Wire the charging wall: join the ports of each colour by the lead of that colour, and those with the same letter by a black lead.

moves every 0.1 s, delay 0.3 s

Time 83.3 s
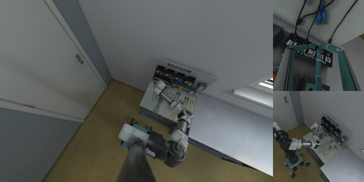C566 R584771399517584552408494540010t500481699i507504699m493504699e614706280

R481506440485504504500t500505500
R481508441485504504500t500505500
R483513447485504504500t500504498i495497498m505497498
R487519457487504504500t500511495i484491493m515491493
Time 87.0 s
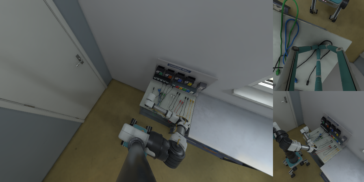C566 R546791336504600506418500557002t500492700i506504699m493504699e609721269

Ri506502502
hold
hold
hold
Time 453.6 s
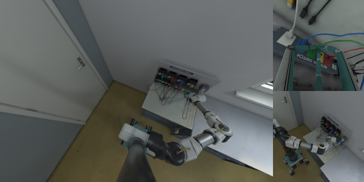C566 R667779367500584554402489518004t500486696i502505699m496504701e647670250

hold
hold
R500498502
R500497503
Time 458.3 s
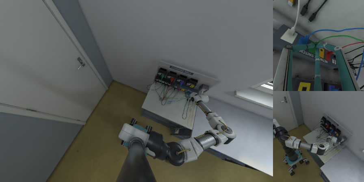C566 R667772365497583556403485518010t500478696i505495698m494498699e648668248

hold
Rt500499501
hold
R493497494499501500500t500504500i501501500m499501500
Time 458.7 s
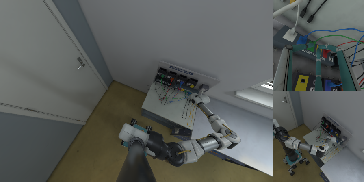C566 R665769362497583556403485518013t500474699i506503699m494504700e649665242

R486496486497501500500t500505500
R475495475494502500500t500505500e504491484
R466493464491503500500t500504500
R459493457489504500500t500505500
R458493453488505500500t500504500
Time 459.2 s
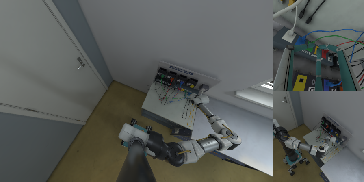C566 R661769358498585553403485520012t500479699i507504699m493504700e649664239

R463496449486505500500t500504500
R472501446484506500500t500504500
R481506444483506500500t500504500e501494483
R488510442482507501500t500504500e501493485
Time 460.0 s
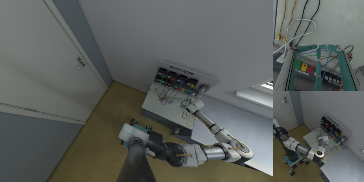C566 R644770325502597525407493535005t500489699i507504699m493504700e651659225

R515533465494502500500
R515529475497501500500
R510519485i500501500
R505510493
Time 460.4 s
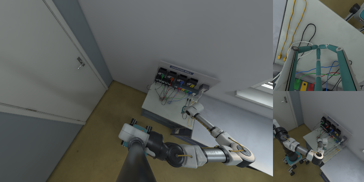C566 R646778306503600508409499542003t500491699i507503699m493504700e651659221

R501503498
hold
hold
hold
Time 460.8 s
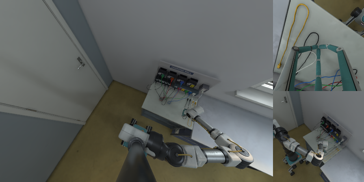C565 R649785301503600506409500542003t500492700i507504699m493504700e651662219

hold
hold
R499498501
hold
hold
R498499500
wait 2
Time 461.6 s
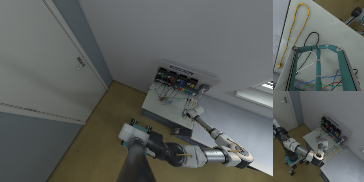C565 R650785301503600506409500542003t500492700i507504699m493504700e651662219

R502509498500499500500
R505519498500498500500
R505524497
R503520499
R500512499
hold
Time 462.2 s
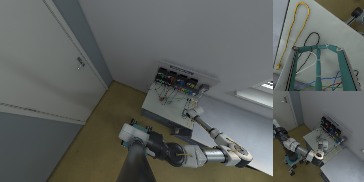C565 R650788301503600506409500541003t500492700i507504699m493504700e651663221

hold
hold
R487502497500504500500i500500501
R475502494500508500500
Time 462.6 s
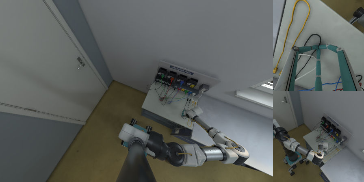C565 R652793301503600507408500540003t500492699i507504699m493504700e651665223

R463502491500512500500
R457502489500515500500i502501501
R455503491500516500500m500501499
R453503493500517501500i503502501e499507506
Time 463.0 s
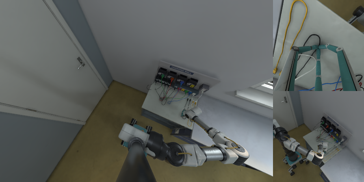C565 R647793300504600506411500545002t500492699i506503699m493504700e651665222

R453502498500518501500
R452502501500518501500
R453502505500519501500i503503502m500499501
R453502506500519501500
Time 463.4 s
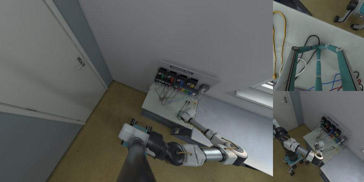C565 R635793299505600506419500559002t500492699i506503699m493505699e651667222

R454502507500519501500i504503502
R453502509500518501500
R454502511500517501500e494514530
R455503513500515500500
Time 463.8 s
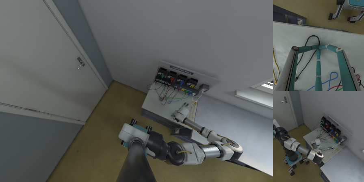C565 R621793300506600505434500575002t500492699i506503699m493504700e650670228

R456503514500514500500i505504502m500501500
R456502514500514500500
R461502512500512501500
R468502510500510501500i506504503
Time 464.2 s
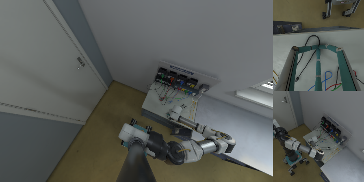C565 R606792304507600504450500587002t500492699i506503699m493504700e649675238

R479502506
hold
Rt500499501
Ri507504503
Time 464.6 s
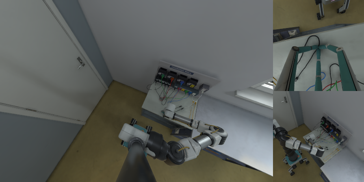C565 R594792308507600503463500593003t500492699i506504699m493504700e645680247

hold
R498503498
R492503501500501500500
R481503507500502500500i507504503e493506515
R471503512500503500500e489508524
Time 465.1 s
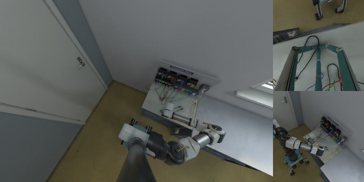C565 R591792309507600503465500594003t500492700i506504699m493505700e645681249

R467503514500503500500
R473503511
R483503505i507505503
R492503501500501500500
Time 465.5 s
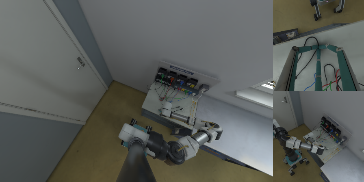C565 R586793312507600503467500594003t500492700i507503699m493505700e643682254

hold
hold
hold
R498492499t500500499i508505503
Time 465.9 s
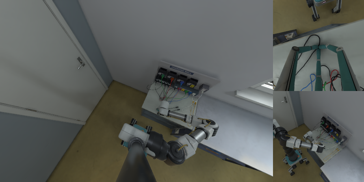C565 R581793314507600502469500595003t500492700i507504699m493505700e640684259

R498479498
R497462496501501497500i507504502
R499452492502501494500t500500501i496498499e507479498
R513458495503502489500t500500501i494496498e507479498
R533470502503503486500i494496498
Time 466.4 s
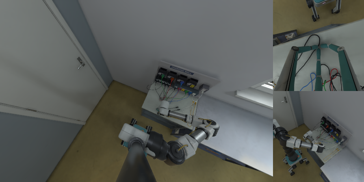C566 R580789313507600502469500595009t500492699i514508702m493505700e641683258

R548482509504503484500
R553488512504503483500
R555491513504503483500
R555491513504503483500
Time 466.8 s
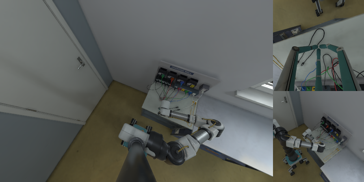C566 R588776313519598506471500596004t500492700i508505700m493505700e643677258

R556491514505503483500e504492493
R555492514505503484500
R554499515504503485500
R551509517504503487500
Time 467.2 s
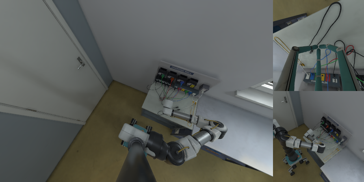C566 R611772318540591510475501597004t500492700i508504700m493505700e645673255

R543522518503502490500
R533531518e495512507
R522531515
R514524512
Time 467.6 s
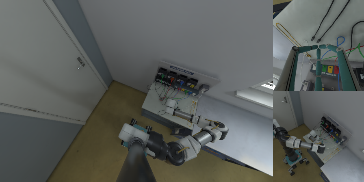C566 R628773323553584512478500598004t500492700i508504700m493505700e645673254

R507514506
hold
hold
R499499500
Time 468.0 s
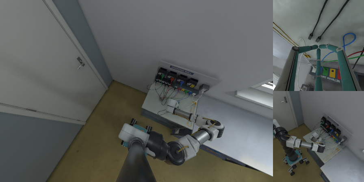C566 R636783328556582512479500598004t500492700i508504700m493505700e643677257

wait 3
Rt500486500i498499500m501499500
Rt500485500
Rt500486500
hold
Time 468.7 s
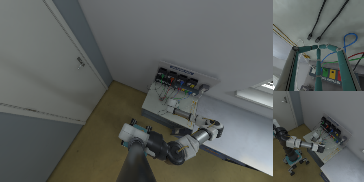C566 R637784329556582512479500598004t500491700i507504700m493505700e643678257

hold
hold
hold
hold
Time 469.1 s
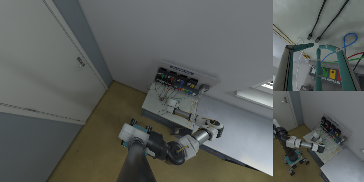C566 R637784329556582512479500598014t500474700i506503700m494504700e643678257

hold
R498504499
R498510498
R498515497
R498516497
R498516497
R499514498
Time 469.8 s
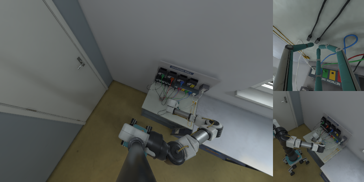C566 R636787328556582512479500598014t500474700i506503700m494504700e642679257

hold
R499503499
hold
Ri501500499
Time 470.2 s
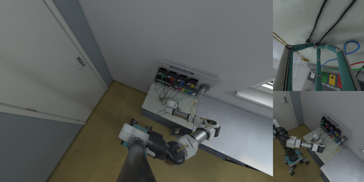C566 R636792328556582512479500598014t500474700i505503700m494504700e641682258

hold
Ri502500499
R499499500t500506500i497498501m504497500
Ri497499501
Rt500506500i497499501
Rt500509497i490495496m512494495
Rt500528489i468482481m534481480
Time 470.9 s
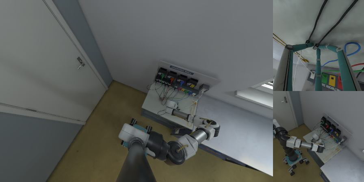C566 R636792328556582512479500598012t500475700i506503699m494503700e641682258

Rt500542480i452472464m551472462
Rt500534485i459476472m544475470
Rt500532487m543475471
Rt500531487
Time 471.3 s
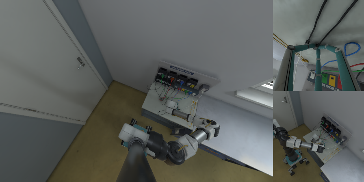C566 R636792328556582512479500598005t500481699i503502699m496502700e641682258

hold
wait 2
R499491499
R499484499e503491499
R499480500
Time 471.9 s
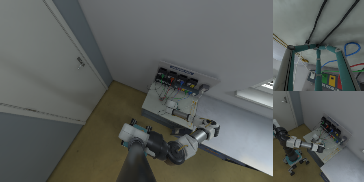C566 R636792328556582512479500598004t500483698i502503699m496503700e641682258

R499482499
R499488499
R499493499
hold
